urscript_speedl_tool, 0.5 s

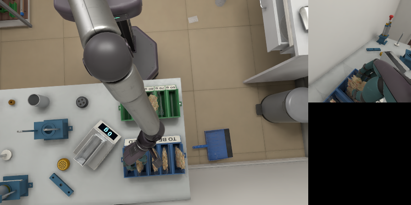R -66 884 -168, 18 87 -46, -93 -1 -37, 30, tips 15 25 125, 21 69 125, 4 69 126, -13 70 122, -28 71 109. Base. Camera 1037, 0 99 10, 100 0 0

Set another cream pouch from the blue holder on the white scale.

speedl(in_tool([0.000, 0.000, 0.000, 0.00, 0.00, 0.00]), a=5)
rq_move(220)
set_thumb([0.000, 0.020, 0.000])
set_index([0.000, -0.017, 0.000])
set_middle([0.000, -0.018, 0.000])
set_ring([0.000, -0.019, 0.000])
set_little([0.000, -0.015, 0.000])
set_base([0.000, 0.000, 0.000])
